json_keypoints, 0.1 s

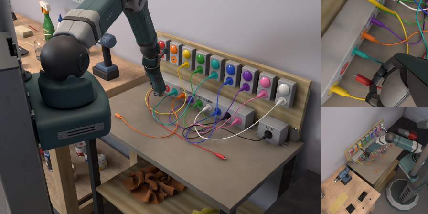R 486 454 908, 3 70 -72, 17 -71 -68, 0, tips 17 37 106, 20 51 108, 6 44 63. Base. Camera -62 -852 1656, 35 79 -51, 91 -41 -1
{"arm": {"points": [482.3, 370.1, 994.4, 484.6, 461.0, 915.3, 488.0, 446.8, 901.6], "thumb": [17.1, 36.6, 106.4], "index": [19.6, 51.4, 107.8], "middle": [6.4, 44.5, 62.9]}, "base": [0.0, 0.0, 0.000]}

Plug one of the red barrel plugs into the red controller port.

{"arm": {"points": [498.6, 375.4, 973.5, 501.7, 466.0, 894.3, 504.9, 451.8, 880.6], "thumb": [19.0, 47.0, 100.9], "index": [21.1, 42.3, 102.3], "middle": [6.4, 44.0, 63.3]}}
